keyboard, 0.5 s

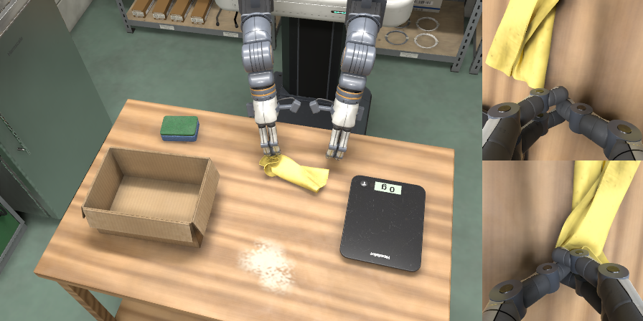R -2 964 724, 10 91 -41, -12 -40 -91, 0, tips 0 0 144, 12 -2 146, -12 1 145. L 147 964 705, -19 91 -37, 11 40 91, 0, tips 0 2 143, 12 -3 145, -12 -3 145. Camera 991, -7 81 58, 100 9 0

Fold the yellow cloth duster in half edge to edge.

L> a11 r32 s19 i7 e11 l3 z31 thumb 0 20 1 index 0 -19 1 middle 0 -19 1
